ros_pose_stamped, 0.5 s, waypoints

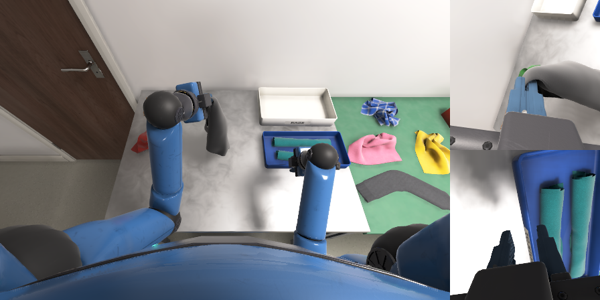R 428 -262 93, 34 1 -94, 94 2 34, 31. L 530 54 339, 73 -31 -61, -67 -17 -72, 3. Base. Head 0 60. Camera 97 0 785, 50 0 -87, 0 -100 0
right_pose: {position: {x: 0.4281, y: -0.2624, z: 0.0928}, orientation: {x: 0.690, y: 0.703, z: 0.124, w: 0.120}}
right_gripper: {position: 0.0305}
left_pose: {position: {x: 0.5299, y: 0.0540, z: 0.3388}, orientation: {x: -0.644, y: 0.625, z: -0.412, w: 0.160}}
left_gripper: {position: 0.0026}
base: {forward: 0.0000, left: 0.0000, turn_left: 0.000}
head: {pan: -0.001, tilt: 1.050}

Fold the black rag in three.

left_pose: {position: {x: 0.5452, y: 0.0559, z: 0.3432}, orientation: {x: -0.596, y: 0.667, z: -0.430, w: 0.124}}
left_gripper: {position: 0.0000}
